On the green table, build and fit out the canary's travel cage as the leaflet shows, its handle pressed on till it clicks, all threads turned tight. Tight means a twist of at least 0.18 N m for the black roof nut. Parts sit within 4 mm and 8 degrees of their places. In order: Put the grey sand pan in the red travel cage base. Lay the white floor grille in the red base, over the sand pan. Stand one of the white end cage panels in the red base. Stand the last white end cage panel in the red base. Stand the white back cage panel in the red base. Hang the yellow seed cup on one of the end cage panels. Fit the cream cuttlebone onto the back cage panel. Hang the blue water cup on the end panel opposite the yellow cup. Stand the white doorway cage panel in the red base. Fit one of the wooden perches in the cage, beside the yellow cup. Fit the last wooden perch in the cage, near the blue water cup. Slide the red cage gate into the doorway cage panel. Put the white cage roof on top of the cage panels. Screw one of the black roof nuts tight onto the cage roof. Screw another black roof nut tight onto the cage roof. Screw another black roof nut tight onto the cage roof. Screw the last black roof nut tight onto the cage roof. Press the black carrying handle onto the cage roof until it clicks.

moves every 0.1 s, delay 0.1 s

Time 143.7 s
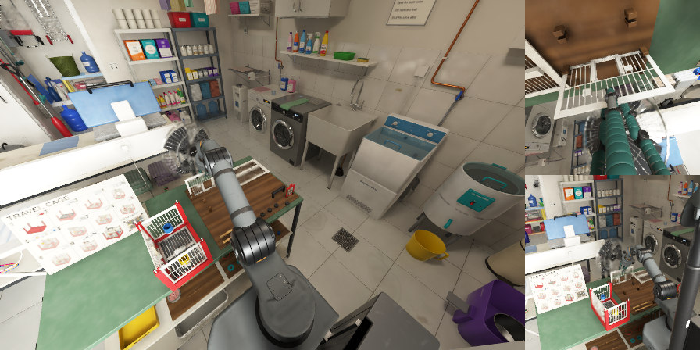C542 R408672449468585542457527414027e458592367

hold
hold
hold
hold
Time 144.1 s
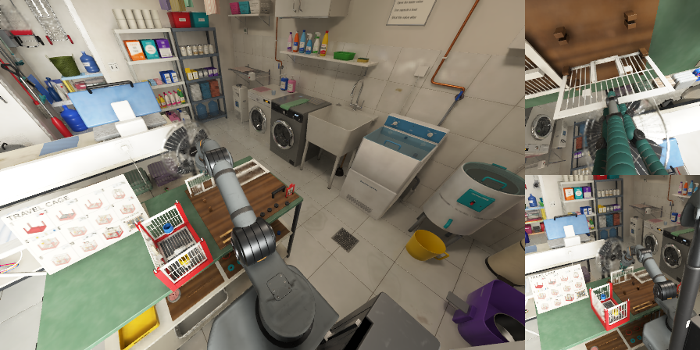C542 R409673448468585541457526414018e458592368

R499500502501500501500
hold
hold
R498491503
R498481502502500501500
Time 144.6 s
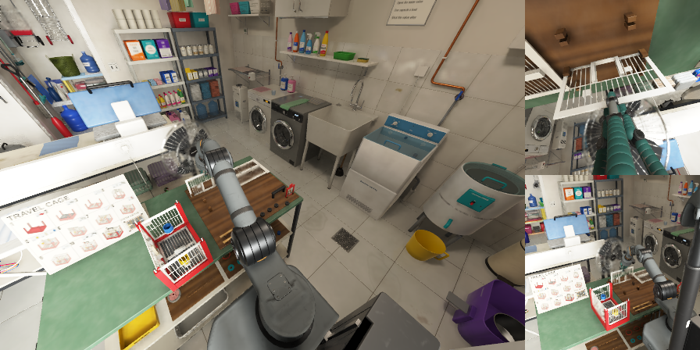C542 R409673448469586541457526413017e458592368

R498464500502499500500
R499452495502497499500
R499449484502492496500
R501454471501487492500
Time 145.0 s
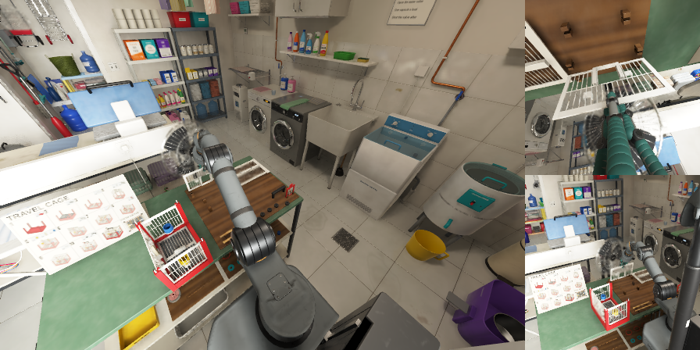C542 R409660447469586541459527413009e459586365

R502456463500484489500
R502457461500483489500
R502459461499483489500
R503459461499483489500
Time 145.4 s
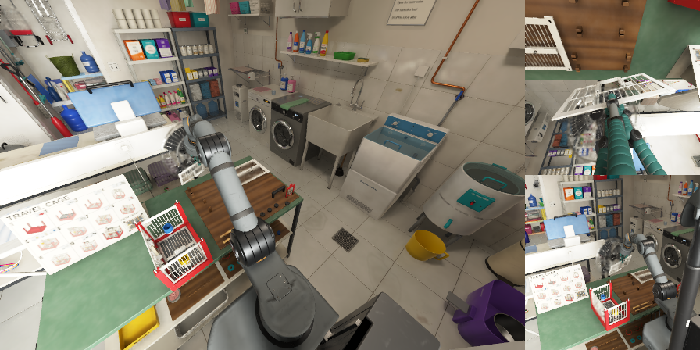C542 R410640433472589536483533407009e460571356

R503459461499482489500
R502459460499482490500
R502461460498481490500
R503464457498480490500
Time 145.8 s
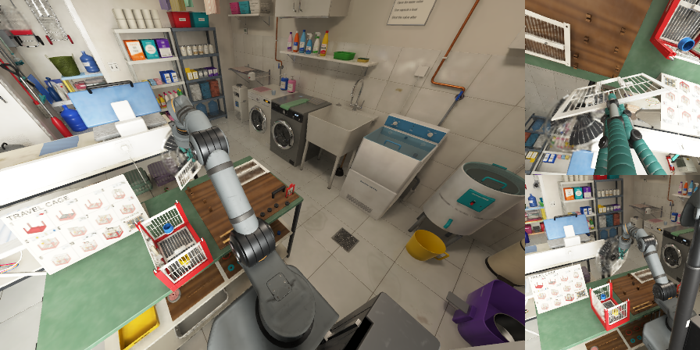C542 R411623417478593529513533406009e460563347

R503475452497477489500
R504487446496475488500
R504495444496473489500
R504499443495472489500
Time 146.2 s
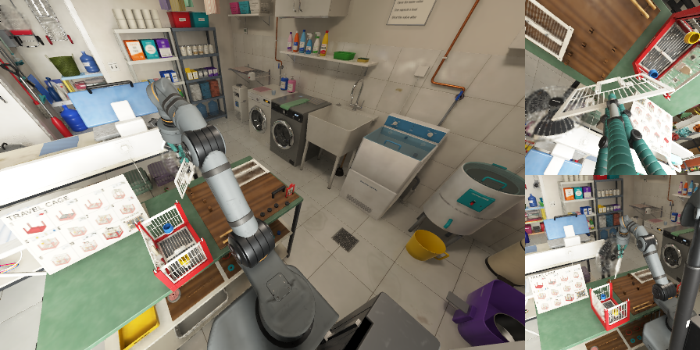C542 R412612397485597520548525416009e460558339

R505503443494473490500
R504506444494473491500
R504508447494474492500
R503509451494476493500
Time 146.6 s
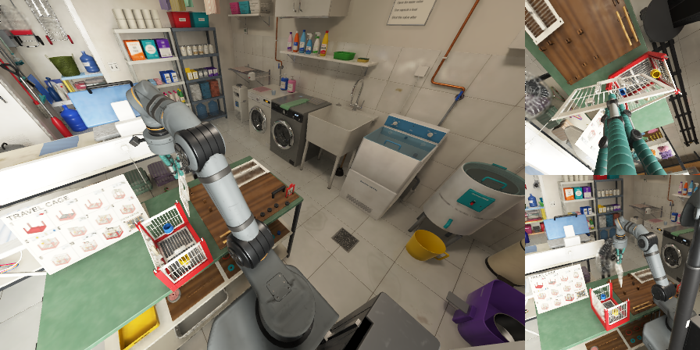C542 R414613373493599509580511441009e462551328

R502510463494482495500
R502510476496488496500
R501508488497494498500
R500504494499497499500
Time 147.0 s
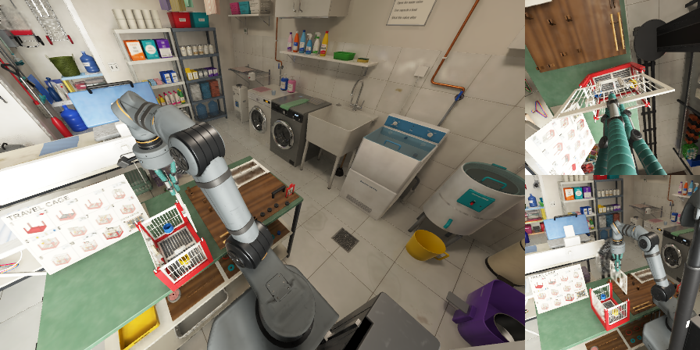C542 R415617357500600502594501465009e463549322

R501501498
hold
hold
R500500500
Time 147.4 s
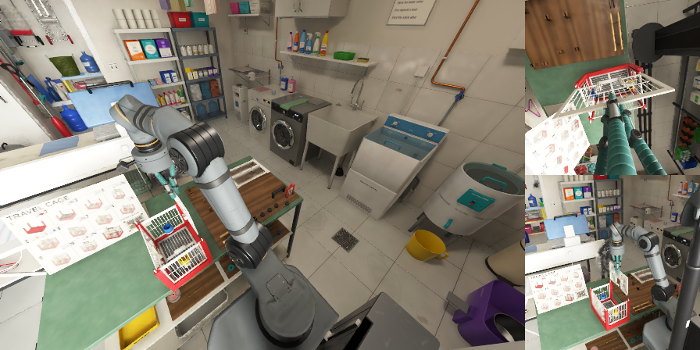C542 R415618356500600501594500467009e463549322

hold
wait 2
R500507501499500500500
R500514501498499500500
R500518502e502503506
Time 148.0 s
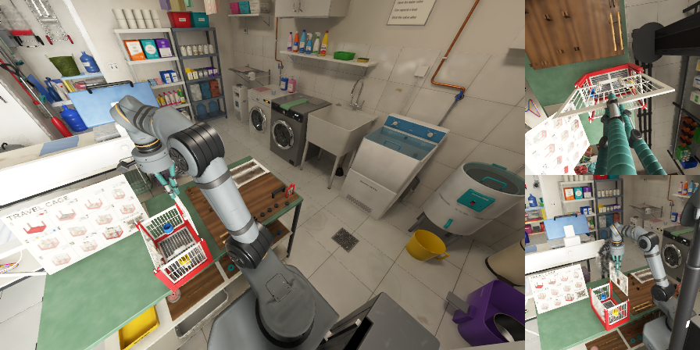C542 R415620356500600500594500467009e463549322

R500516501
R501511500
R500506499500500500500
hold
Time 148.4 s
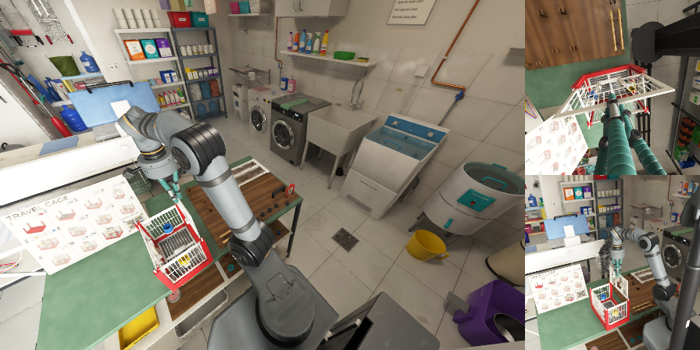C542 R415626356501600499595499468009e463550324

R500500500
hold
hold
hold
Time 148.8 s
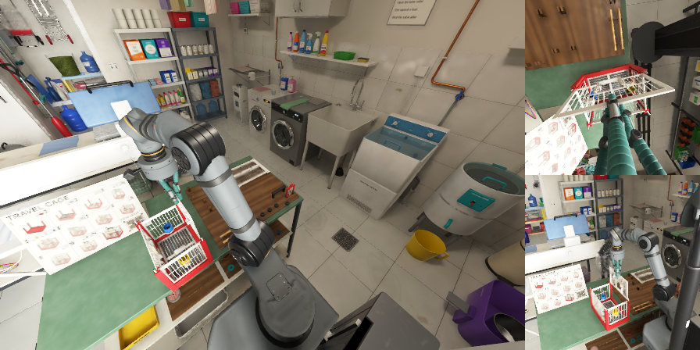C542 R415627356501600499595499468009e463550324

hold
R501500500
hold
R501500501
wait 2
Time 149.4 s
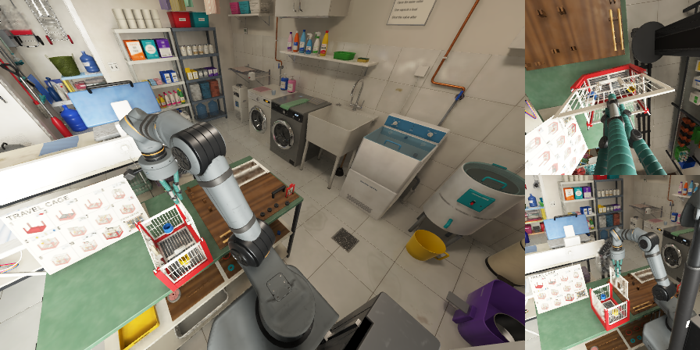C542 R415627356501600499595499468009e463550324

hold
hold
R500502499500501500500
R500505499
R500507500
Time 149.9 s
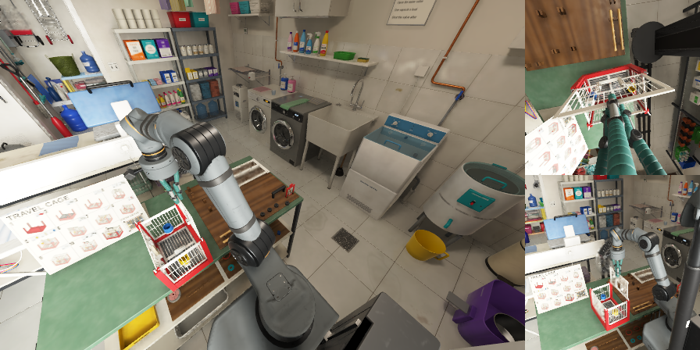C542 R415627356501600499595499467009e463550324

R500507500
R500505500
R500503500
hold
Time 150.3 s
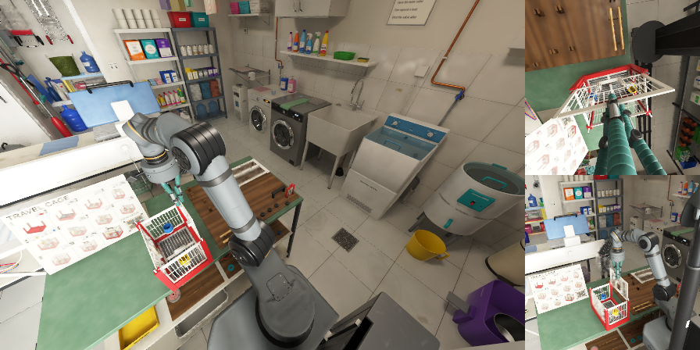C542 R415630356501600499594499467009e463550324

hold
hold
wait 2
R500507500
R500517500
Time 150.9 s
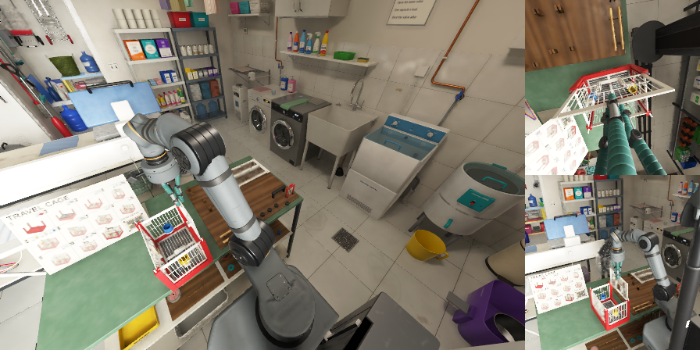C542 R415631356501600499594499467009e463550324

R501528500
R500535500
R500539499
R500540499
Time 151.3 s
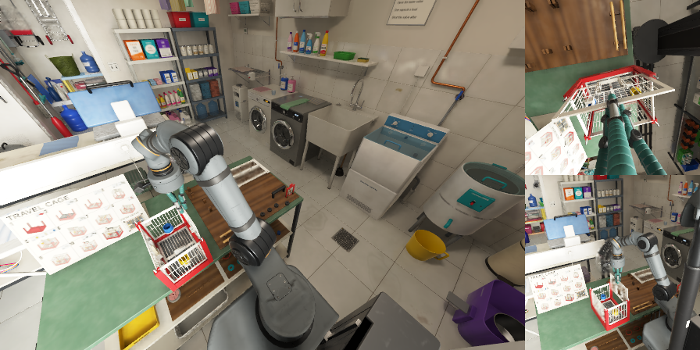C542 R415644356501600499594499467009e461551326

R501540500
R501537500
R501529500
R500520500
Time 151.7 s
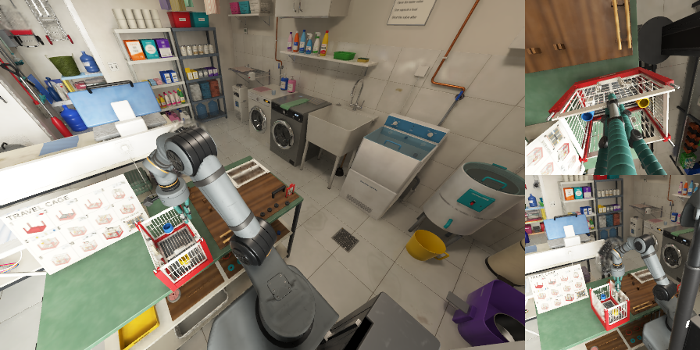C542 R415661356501600499595499467009e457555329

R501511500
R501505500
hold
R501501500
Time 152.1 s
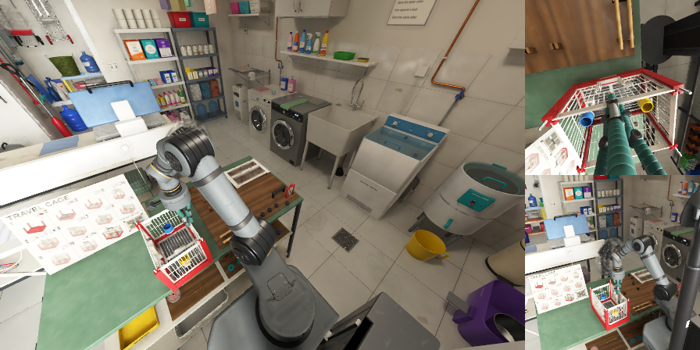C542 R415666356501600499595499467009e454557331

hold
hold
R501502500500500500521
hold
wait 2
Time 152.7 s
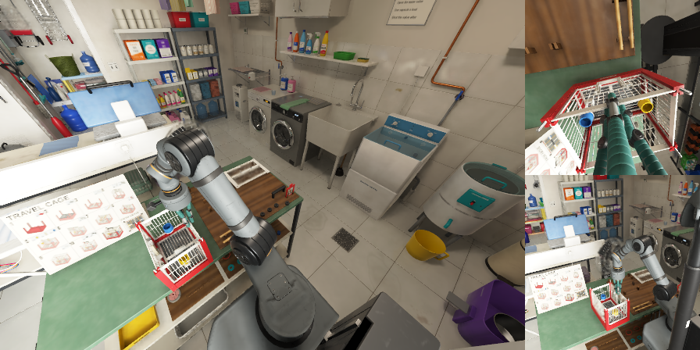C542 R415666356501600499595499467016e454557331

hold
hold
hold
hold
R500492500
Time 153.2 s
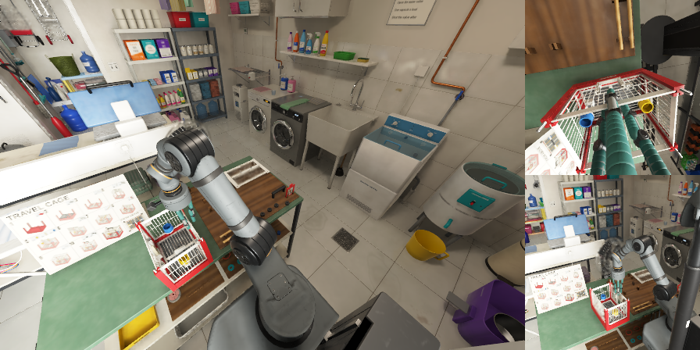C542 R415666356501600499595499467030e454557331

R500483500
R500469500
R502459500500498500500
R508457501500493499500
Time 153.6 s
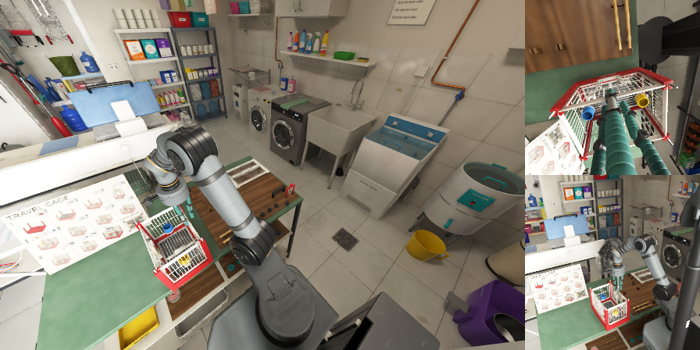C542 R415656356500600499595500468030e457555329

R514462502500488499500
R520470504500483500500
R524478504499480500500
R520486503499483499500
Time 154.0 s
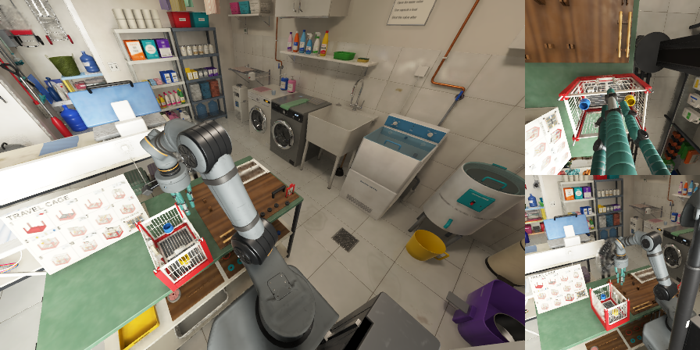C542 R422641357500600500599500488030e466549325

R513492502499488499500
R507496501500493499500
R504498501500496500500
hold
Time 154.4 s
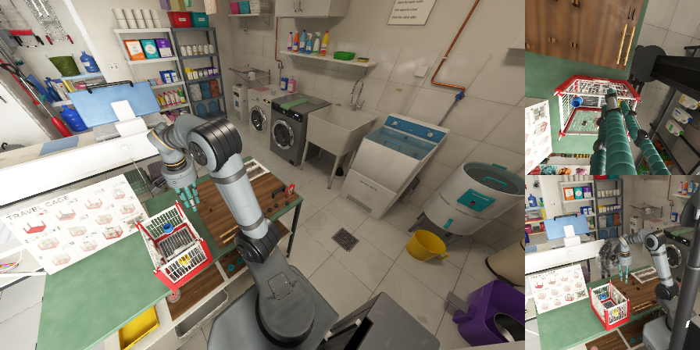C542 R427638358501600499600499504030e472548324

hold
hold
R499500500
hold
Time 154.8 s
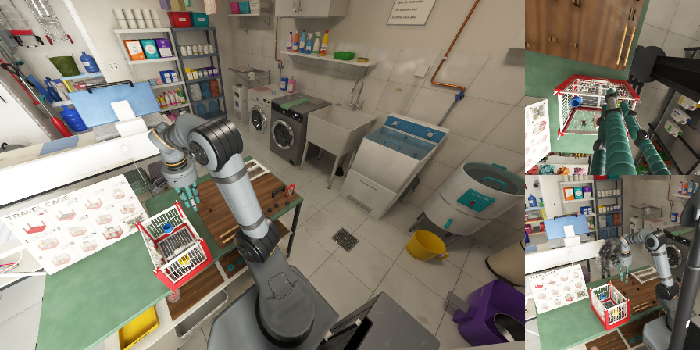C542 R427637358500600499600500505030e473548324

hold
R500502500
R500509500e501509502
R500517500e501518502
R500522500e500522501
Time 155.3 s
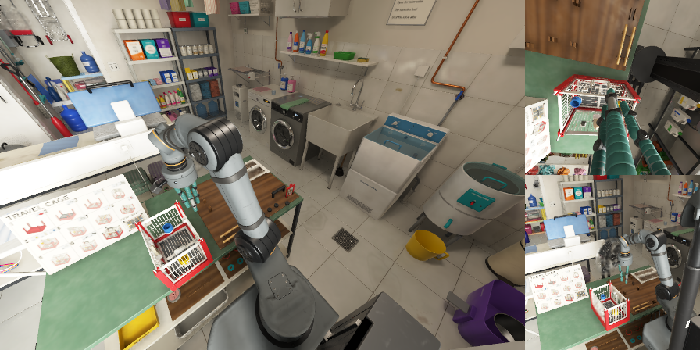C542 R427638358500600499600500505030e472548325

R500523500e499521501
R500520500e500521500
R500512500e501516500
hold
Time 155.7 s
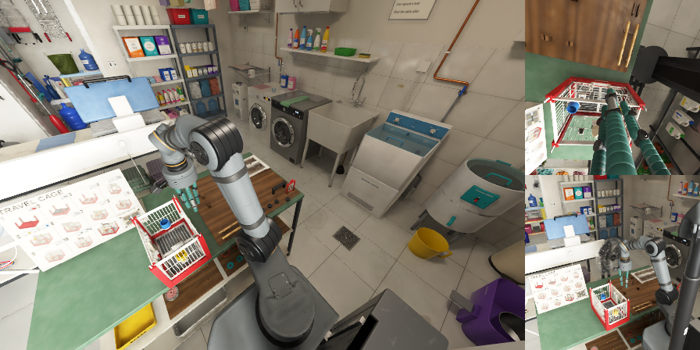C542 R427638358500600499600500505030e473548325

hold
hold
hold
R506507501500495500500
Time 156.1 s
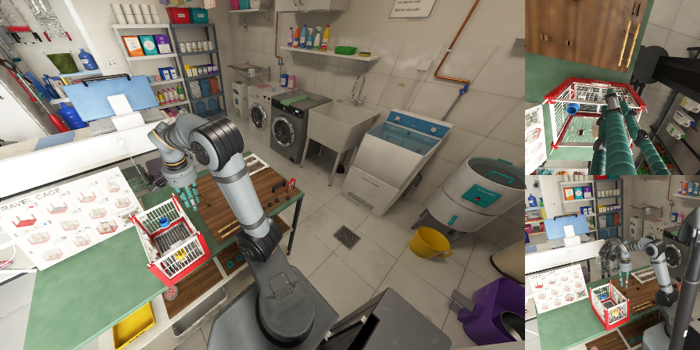C542 R427637358500600499600500505030e473548325

R513515502500489500500
R523525503500481500500
R531535505500473500500
R535541506500469501500
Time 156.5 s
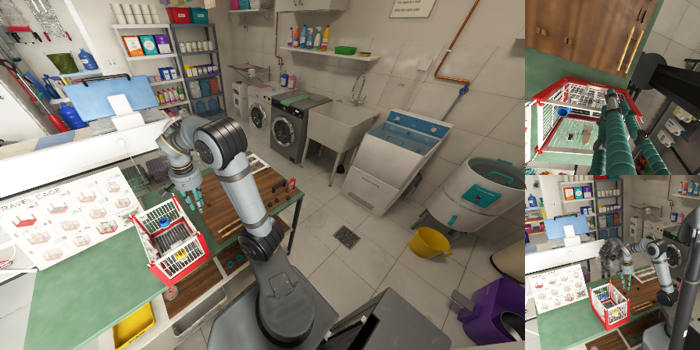C542 R433644359501600499598499521030e476548326

R536542506500468501500
R537541505500469500500
R536541505500469500500
R534540505500470500500
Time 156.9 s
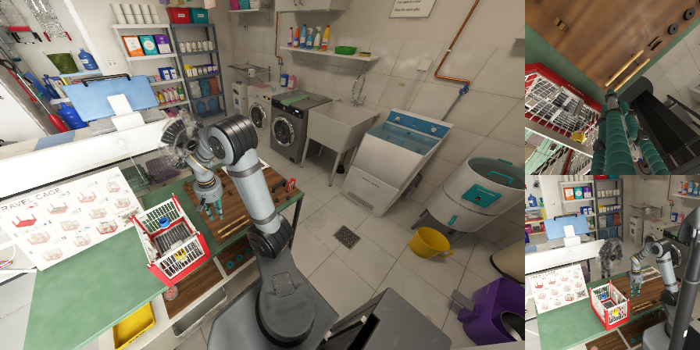C542 R448662361501600500577500563030e481549332

R532537505500472500500
R525528504500478501500
R517518502500485501500
R509510501500492500500
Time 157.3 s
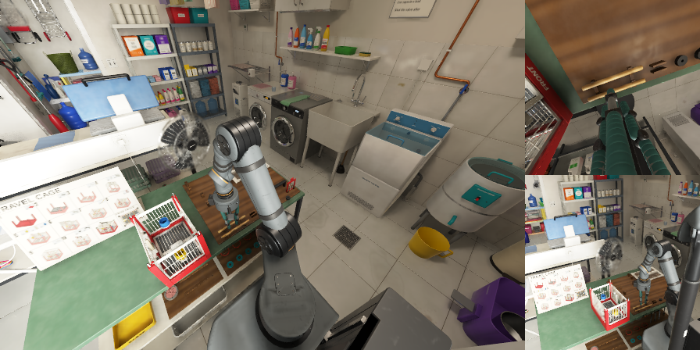C542 R462678363500600500546500589030e482554341

R504505501500496499500
hold
hold
hold
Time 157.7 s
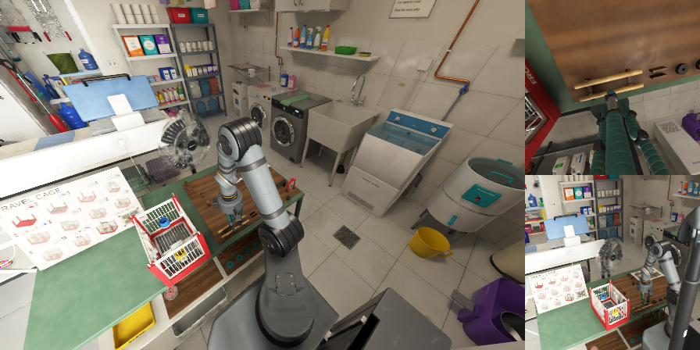C542 R464681364501600500538500592030e483555343

R501505500500500501500
R501511500500499501500
R501518501
R501522501500499500500
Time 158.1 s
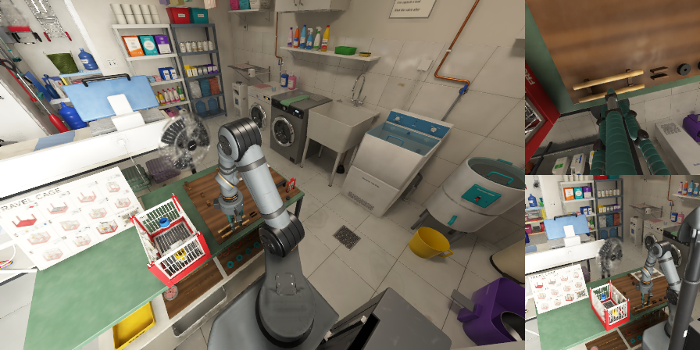C542 R465683364500600500538500593030e482556344

R501519500
R500512500
R500506500
R500504500
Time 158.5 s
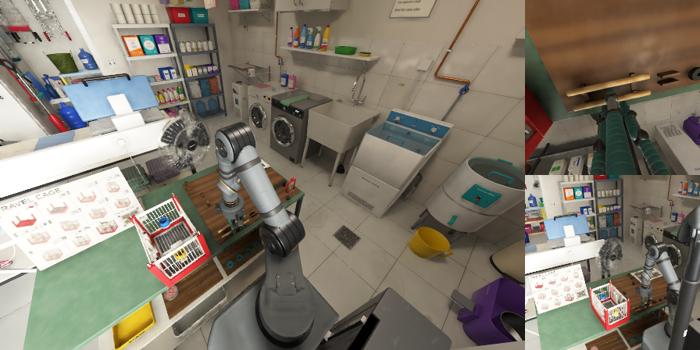C542 R465691364500600500537500593030e478561349

hold
hold
hold
hold
hold
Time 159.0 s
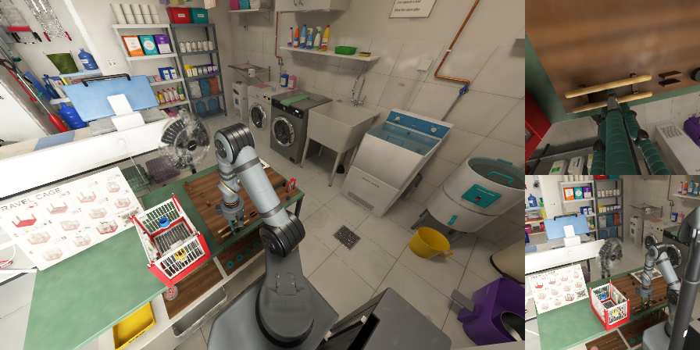C542 R465692364500600500537500593030e478562350

R500500500500500500470
hold
hold
hold
hold
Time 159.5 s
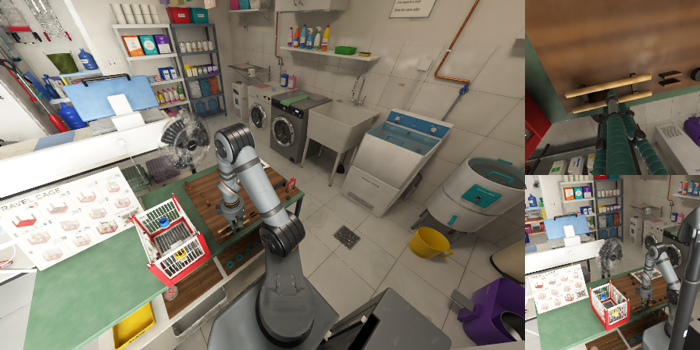C542 R465692364500600500537500593020e478562350

hold
hold
hold
hold
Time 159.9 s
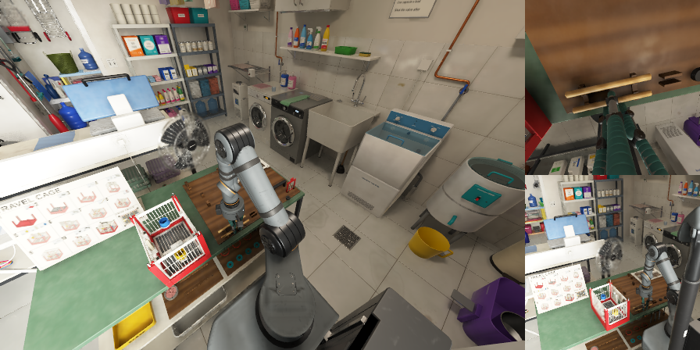C542 R465692364500600500537500593019e478562350

hold
R499491500
R499480499
R496466497
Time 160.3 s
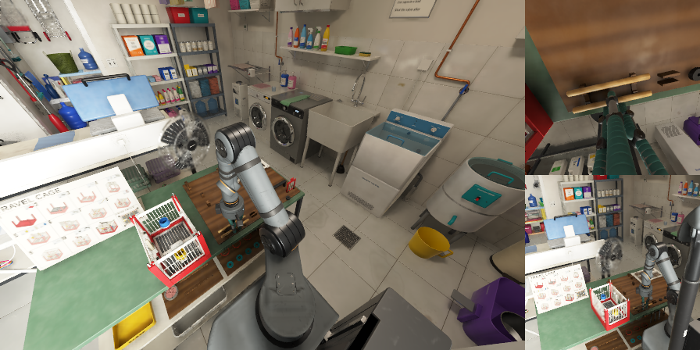C542 R465689364500600500537500593019e478561348

R493455495500499500500
R489448494
R487447492
R486447492
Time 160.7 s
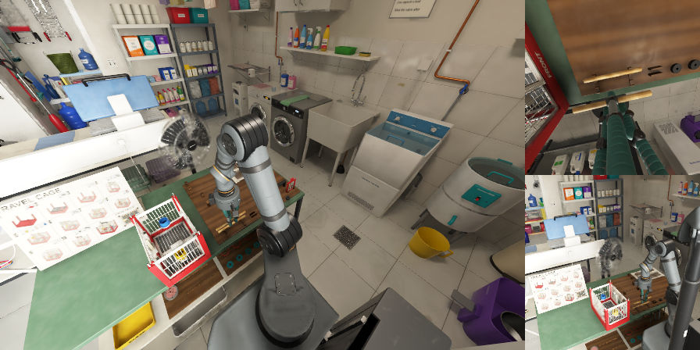C542 R461669362499600501536500593019e486551336

R485447491
R484448491
R482450490
R474458486499499499500
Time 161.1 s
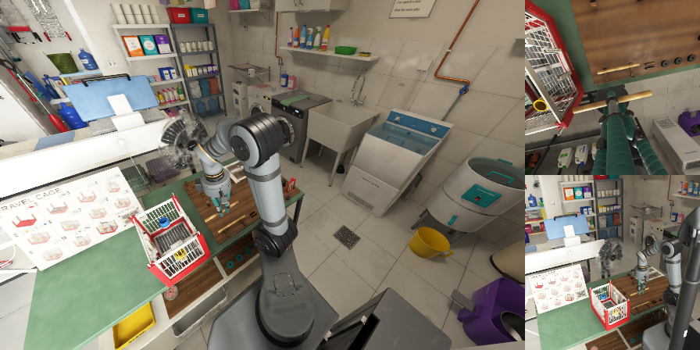C542 R455646358499600501536500593019e493545324

R466469481
R457483476500499500500
R452494472500499500500
R450499471500499500500
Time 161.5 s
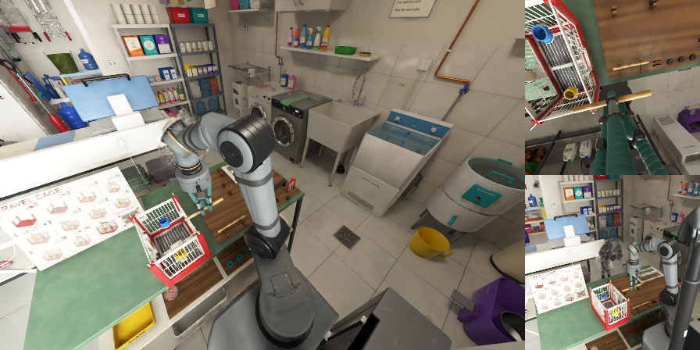C542 R439635349500600500535500594019e489544319

R451501472500499500500
R454502473500498501500
R458502475
R467503481
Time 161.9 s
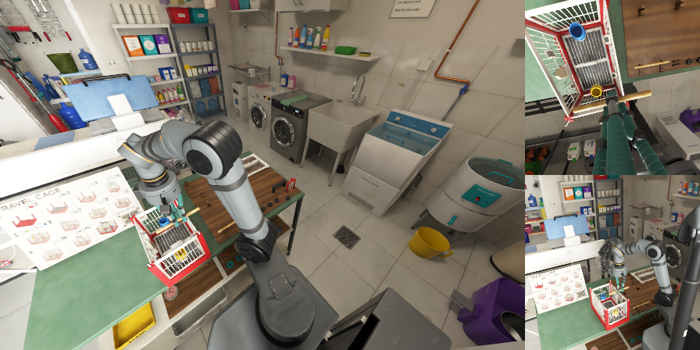C542 R419635337501600500533499594019e473546316

R478505488
R488504494
R495502497
hold
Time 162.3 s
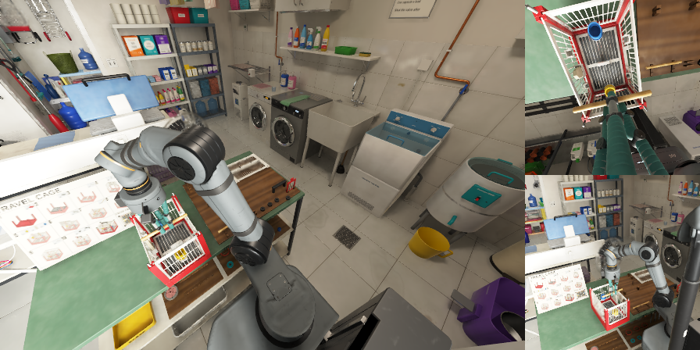C542 R410637332500600500533500594019e465548315

hold
hold
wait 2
R499509500499499500500
R499520499499498501500
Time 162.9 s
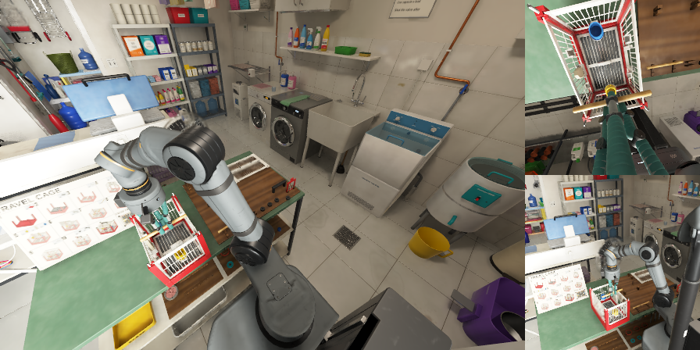C542 R410637332500600500533500594019e465548315

R499534499
R500543500
R500547500e485512509
R500546500e484514509
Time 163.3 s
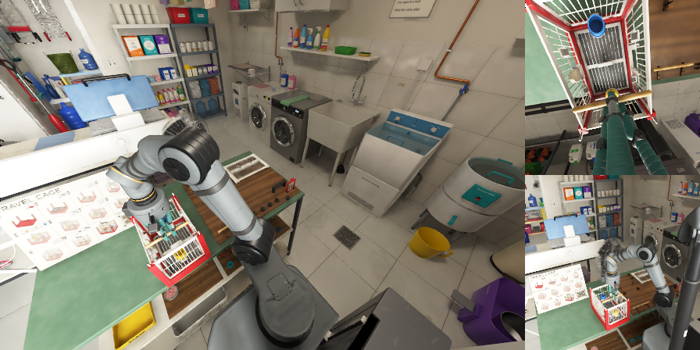C542 R410650332499600499531501595019e460550317

R500537500
R500525500
R500514500
R500507500
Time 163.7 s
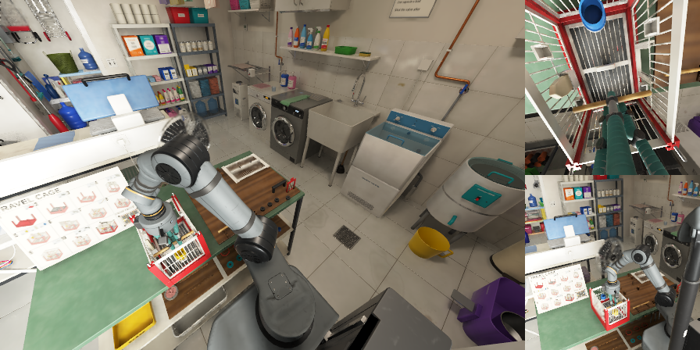C542 R410666331499600499531501595019e454555319

R500503500
hold
hold
hold
hold
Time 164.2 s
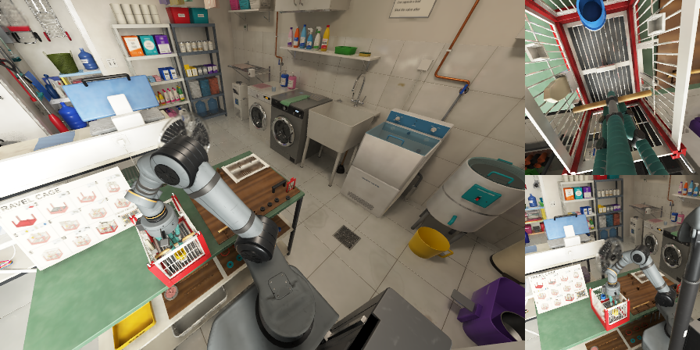C542 R410668332499600499531501595019e453556320

R500503500
R501507499
R501510499
R500510500
R500507500
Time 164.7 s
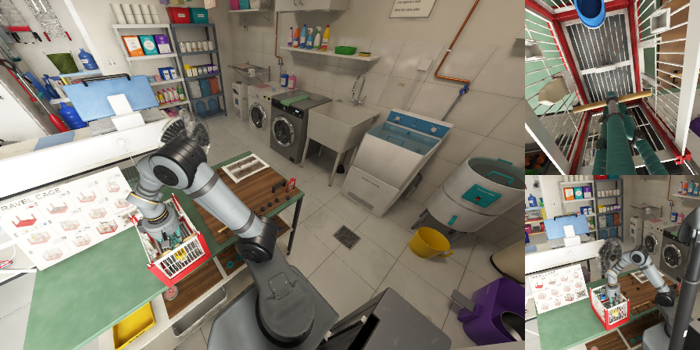C542 R410671331499600499531501595019e452557320

R500505500
hold
hold
R500501500499499500511
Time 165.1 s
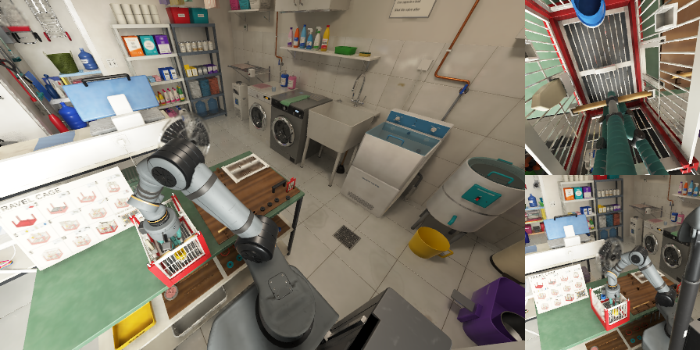C542 R410673332499600500531501595019e451558320

hold
hold
hold
hold
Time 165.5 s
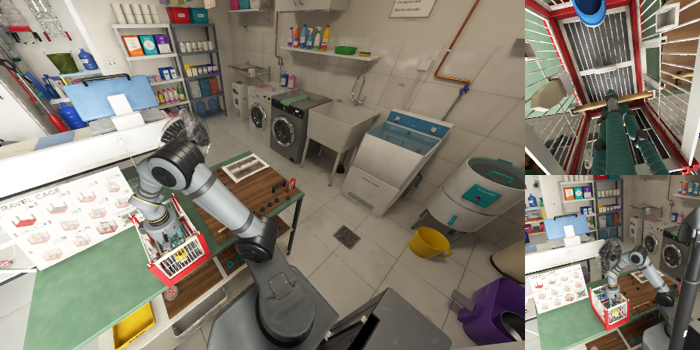C542 R410673331499600499531501595030e451558320

hold
hold
R500491500
R500481500
R500467500
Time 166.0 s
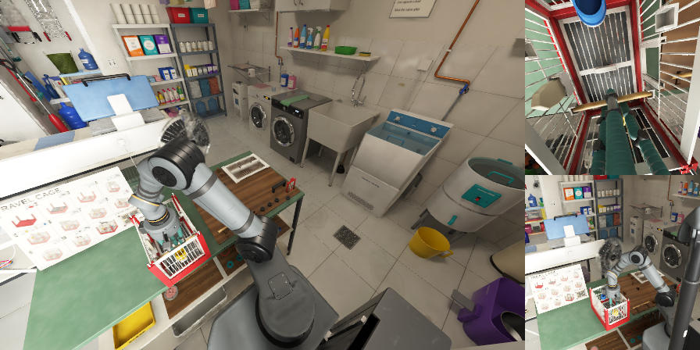C542 R410672331499600499531501595030e452557320

R500456500
R500449500
R501449501
R504453503
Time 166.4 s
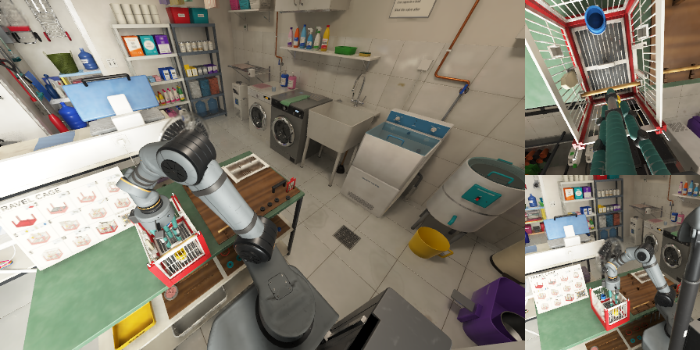C542 R410654332498600499530501595030e460551318

R510462507500501499500
R521476516
R532488526500501499500
R539496532500502499500
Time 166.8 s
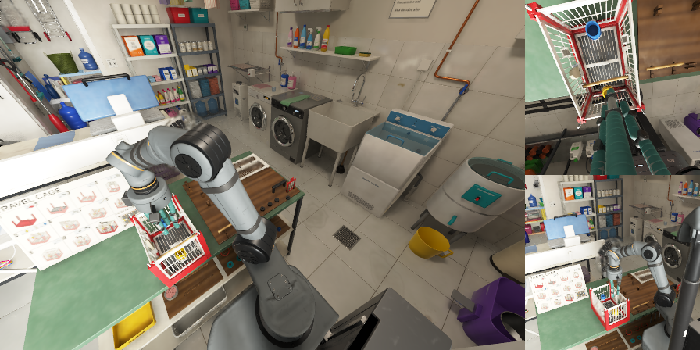C542 R415638335498600499531501595030e469547317

R542500534
R541506533500501499500
R538513531500501499500
R533525527501501499500
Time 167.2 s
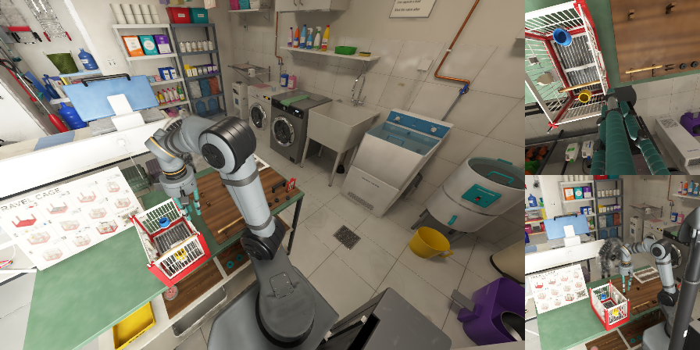C542 R432638349499600499533501594030e481546321

R528537522501501499500
R524543519
R522544518500501500500
R522545518
